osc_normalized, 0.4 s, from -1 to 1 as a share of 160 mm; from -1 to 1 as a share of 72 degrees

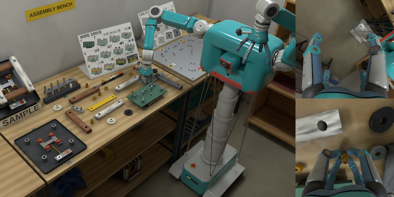R 326 -459 14, -1 -1 -100, -57 82 0, 17, tips 0 -15 123, 16 0 123, 0 15 123, -15 0 123. L 433 237 576, 1 0 -100, 0 -100 0, 126, tips 0 73 123, 73 0 123, 0 -73 123, -73 0 123. Base. Camera 1635 687 1240, -60 -51 -62, -68 73 6

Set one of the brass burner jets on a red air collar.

[0.002, -0.002, 0.131, 0.000, 0.000, 0.000, 0.99, 0.000, 0.009, -0.005, -0.019, 0.000, -0.011, 0.000, -0.016, -0.005, 0.015, 0.000, -0.006, 0.000, 0.000, 0.000, 0.000, 0.000, 0.000, -1.00, 0.000, 0.000, 0.000, 0.000, 0.000, 0.000, 0.000, 0.000, 0.000, 0.000, 0.000, 0.000, 0.000, 0.000, 0.000]
